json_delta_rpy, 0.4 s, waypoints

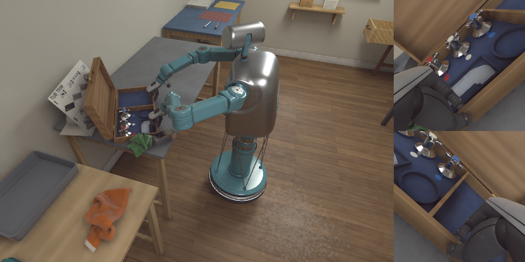R 648 64 856, 1 1 -100, 87 49 1, 0, tips 16 38 124, 16 57 126, 7 45 63. L 520 291 855, 0 0 -100, -87 -49 0, 0, tips 15 -38 124, 16 -56 126, 7 -44 63. Base. Camera -18 1219 1824, 21 -69 -69, -95 -31 1

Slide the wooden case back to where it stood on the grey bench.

{"right": {"position": {"x": -11.9, "y": -33.2, "z": 0.1}, "rotation": {"roll": -0.2, "pitch": -0.1, "yaw": -2.9}, "thumb": {"thumb_x": 2.8, "thumb_y": 25.7, "thumb_z": -11.6}, "index": {"index_x": 5.7, "index_y": -30.7, "index_z": -15.2}, "middle": {"middle_x": 0.0, "middle_y": 0.2, "middle_z": -0.2}}, "left": {"position": {"x": -0.6, "y": -26.9, "z": 0.0}, "rotation": {"roll": 0.1, "pitch": 0.1, "yaw": -2.6}, "thumb": {"thumb_x": 3.4, "thumb_y": -26.9, "thumb_z": -12.0}, "index": {"index_x": 6.0, "index_y": 28.2, "index_z": -14.2}, "middle": {"middle_x": -0.1, "middle_y": 0.1, "middle_z": -0.2}}, "base": {"forward": 0.0, "left": -0.1, "turn_left": 0.0}}
